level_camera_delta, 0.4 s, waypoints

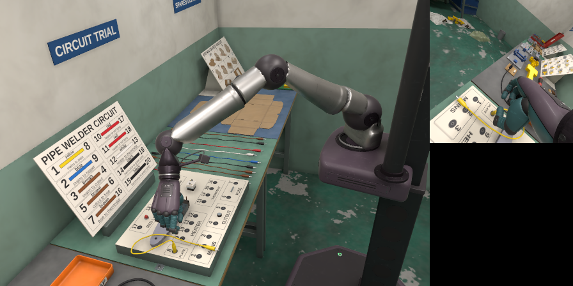R -146 678 715, 8 100 -3, -15 -2 -99, 9, tips 17 30 106, 18 64 107, 6 44 74, -10 40 66, -21 39 59. Base. Camera 1591, -3 50 87, 100 7 0

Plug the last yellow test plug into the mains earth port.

R552519505497530483501t500500500i500500500m500500500r500500500l500500500 B500500500
